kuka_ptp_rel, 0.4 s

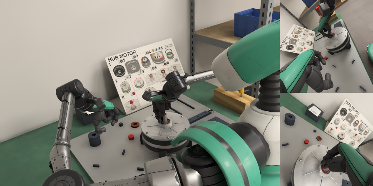R joints 95 22 -84 110 53 -99 93, 482 15 136, 0 0 -100, 98 -19 0, 0, tips 16 60 117, 22 45 122, 6 53 124, -10 41 57, -21 40 52. L joints 83 67 -60 100 111 -79 -39, 486 237 191, -1 0 -100, -31 95 0, 16, tips 17 -25 106, 17 -69 108, 6 -44 74, -10 -40 66, -21 -39 60. Torso joints 239. Base. Camera -269 554 742, 76 -46 -46, -56 -83 -9

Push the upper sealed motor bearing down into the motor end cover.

R: PTP_REL {A1 1.68, A2 1.50, A3 2.83, A4 1.48, A5 2.63, A6 -2.30, A7 -1.43}
R: GRIP(18.4)
R: SET_thumb({thumb_x -1.5, thumb_y -26.5, thumb_z 6.6})
R: SET_index({index_x 2.9, index_y 16.9, index_z 3.1})
R: SET_middle({middle_x 1.0, middle_y 13.6, middle_z 4.0})
R: SET_ring({ring_x -0.5, ring_y -0.5, ring_z 6.8})
R: SET_little({little_x -0.1, little_y -1.0, little_z 4.7})
L: PTP_REL {A1 -0.04, A2 -0.04, A3 -0.02, A4 -0.17, A5 0.02, A6 -0.01, A7 -0.14}
L: GRIP(15.7)
